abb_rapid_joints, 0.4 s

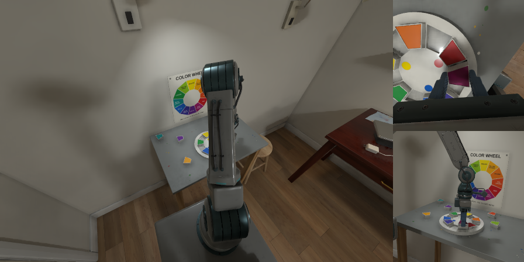R joints 17 39 -22 117 28 30 -4, 427 -256 52, 0 0 -100, -82 -57 0, 40. Torso joints 537. Base. Camera -3 118 749, 63 -28 -72, -40 -92 0
MoveAbsJ [17.3,38.5,-21.7,116.9,28.3,29.5,-4.5], vmax, fine, tool0;
g_MoveTo 39.9;
Set_torso [537.3];
Set_base [0.0,0.0,0.0];

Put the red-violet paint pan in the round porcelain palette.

MoveAbsJ [18.1,39.7,-20.8,116.9,29.0,28.2,-5.1], vmax, fine, tool0;
g_MoveTo 33.9;
Set_base [-0.1,0.0,0.0];
